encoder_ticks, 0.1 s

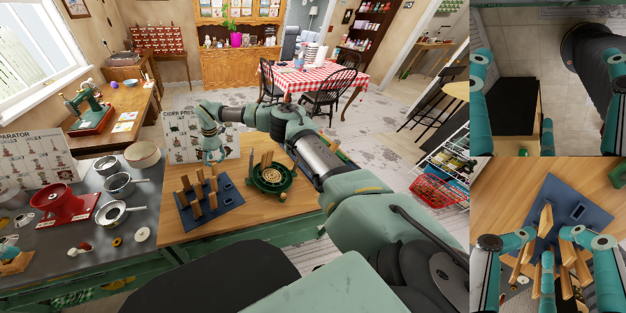R joints 88 18 -98 65 -118 99 8, 613 -126 164, 0 0 -100, -99 -13 0, 36, tips 0 -26 147, 22 13 146, -23 13 147. L joints 102 80 -69 131 -126 148 -73, 293 379 363, 0 0 -100, 35 -93 0, 142, tips 0 82 147, 71 -41 147, -71 -41 147. Torso joints 429. Base. Head -22 43. Camera 103 -29 669, 68 -27 -69, -37 -93 0
3054,2258,938,2783,703,3169,2145,36,0,-26,147,22,13,146,-23,13,147,3212,2960,1260,3540,616,3733,1216,142,0,82,147,71,-41,147,-71,-41,147,429,0,0,2048,1802,2539

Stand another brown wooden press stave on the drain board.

3048,2259,939,2782,700,3164,2148,37,0,-26,147,23,13,146,-23,13,146,3212,2960,1260,3540,616,3733,1215,142,0,82,147,71,-41,147,-71,-41,147,429,0,0,2048,1803,2539
